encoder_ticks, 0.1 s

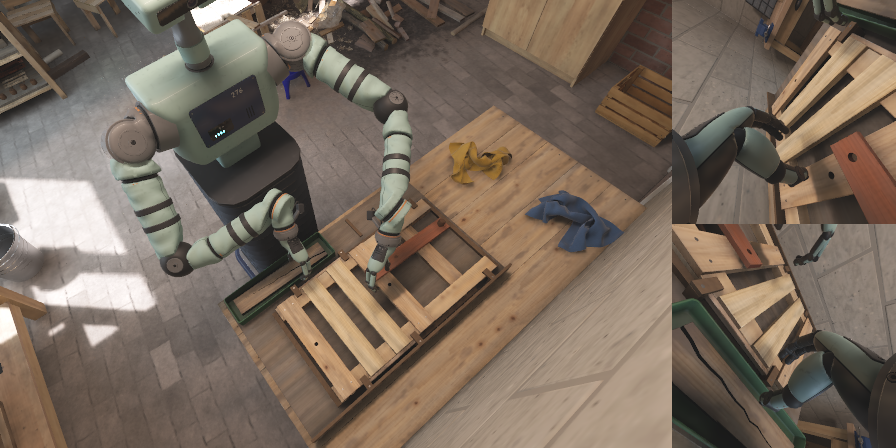R joints 39 24 -61 113 57 -138 117, 395 -86 109, -2 -29 -96, 100 -4 -1, 53, tips 12 7 104, 20 73 105, 6 72 105. L joints 64 37 -68 73 92 -43 -24, 581 62 137, 28 2 -96, -28 96 -6, 52, tips 13 -8 104, 20 -73 105, 5 -72 105. Torso joints 336. Base. Camera 823 -211 1085, -41 27 -87, 64 76 -7
2492,2326,1356,3334,2694,473,3382,53,12,7,104,20,73,105,6,72,105,2779,2466,1273,2882,3096,1556,1773,52,13,-8,104,20,-73,105,5,-72,105,336,0,0,2048

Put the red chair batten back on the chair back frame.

2543,2278,1357,3251,2675,533,3354,55,12,6,104,20,73,105,6,72,105,2743,2554,1275,2955,3023,1586,1945,54,13,-6,104,20,-72,105,5,-73,106,336,0,0,2048
